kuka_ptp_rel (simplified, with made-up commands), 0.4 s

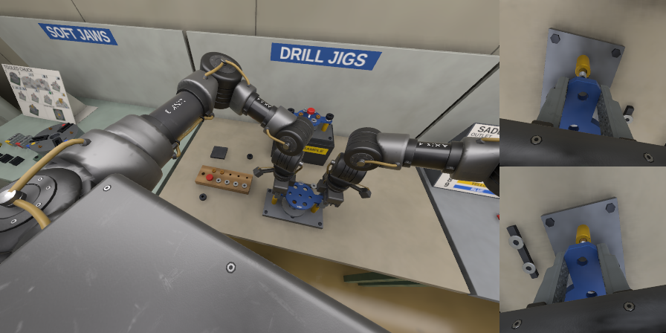R joints 92 9 -116 98 -65 -1 74, 480 -82 126, 0 0 -100, -97 -26 0, 34. L joints 90 10 -111 108 -69 -6 111, 437 81 128, 0 0 -100, 97 26 0, 34. Torso joints 825. Base. Head 28 54. Camera 116 34 711, 52 28 -81, 47 -88 0

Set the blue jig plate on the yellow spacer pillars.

R: PTP_REL {A1 -1.67, A2 -0.03, A3 -0.72, A4 -1.36, A5 1.14, A6 -1.51, A7 -1.29}
R: GRIP(1.4)
L: PTP_REL {A1 -1.64, A2 -0.24, A3 -0.79, A4 -1.84, A5 0.83, A6 -1.20, A7 -1.56}
L: GRIP(0.0)
